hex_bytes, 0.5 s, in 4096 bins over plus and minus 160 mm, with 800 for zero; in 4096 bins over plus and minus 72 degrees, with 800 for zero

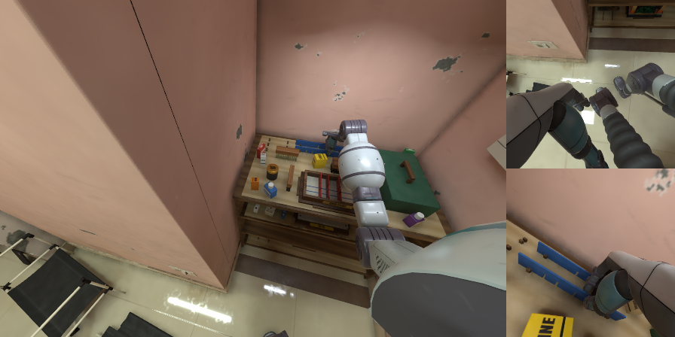R 412 667 723, 0 100 0, 24 0 97, 7, tips 22 45 154, 34 72 155, 9 72 155. L -126 803 -151, 32 63 -71, 25 -78 -58, 119, tips 21 14 152, 30 -130 154, 6 -130 154. Base. Camera 1477, 0 75 66, 100 0 0

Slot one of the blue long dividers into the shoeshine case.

7FF7FD80F800800800FFF80E8C97BD7ED7907E37F57A37D5800800800800800800000800800800800800800800800800800800800
